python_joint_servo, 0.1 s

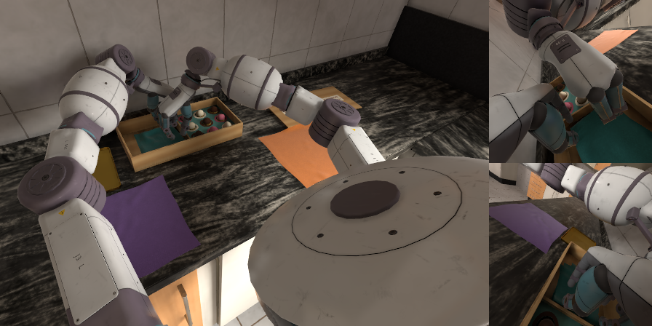R joints 123 25 -77 68 -67 78 127, 857 -6 59, -1 0 -100, -8 100 0, 8, tips 21 38 153, 23 78 155, 8 54 92. L joints 125 15 -75 45 110 -79 -57, 954 5 60, 1 0 -100, -7 100 0, 10, tips 21 -38 153, 23 -82 156, 9 -55 92. Torso joints 302. Base. Camera 102 182 662, 61 -38 -70, -47 -88 7
right.servo_j([2.153, 0.443, -1.348, 1.191, -1.161, 1.357, 2.221])
right.gripper.move(0.008)
right.move_thumb(0.021, 0.038, 0.153)
right.move_index(0.023, 0.078, 0.155)
right.move_middle(0.008, 0.054, 0.092)
left.servo_j([2.174, 0.263, -1.313, 0.788, 1.913, -1.376, -1.000])
left.gripper.move(0.010)
left.move_thumb(0.021, -0.038, 0.153)
left.move_index(0.023, -0.082, 0.156)
left.move_middle(0.009, -0.055, 0.092)
torso.move(0.302)
base.move(0.000, 0.000, 0.000)

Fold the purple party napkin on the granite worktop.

right.gripper.move(0.009)
right.move_thumb(0.021, 0.037, 0.153)
right.move_middle(0.008, 0.054, 0.093)
left.gripper.move(0.009)
left.move_index(0.023, -0.079, 0.155)
left.move_middle(0.009, -0.054, 0.093)
